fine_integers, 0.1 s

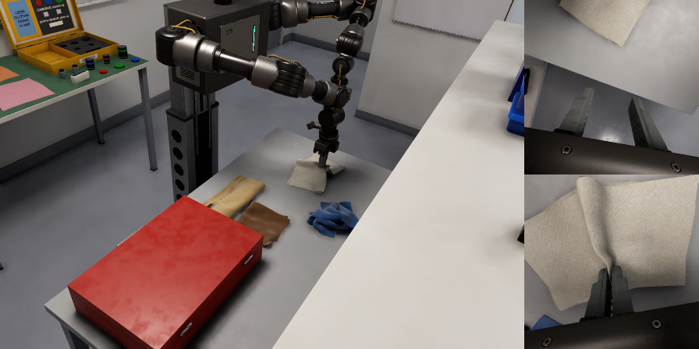R 502 71 55, 0 0 -100, -5 100 0, 4. L 413 263 161, 0 -14 -99, -98 -22 3, 45. Base. Camera 1027 -1113 941, -45 66 -60, 80 60 7
50189,7137,5459,788,-31384,-15,387,41313,26252,16120,23663,-18938,1380,4455,0,0,0

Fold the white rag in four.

50197,7078,8436,800,-31441,1,133,41310,26226,16124,23666,-18940,1381,4455,5,1,1
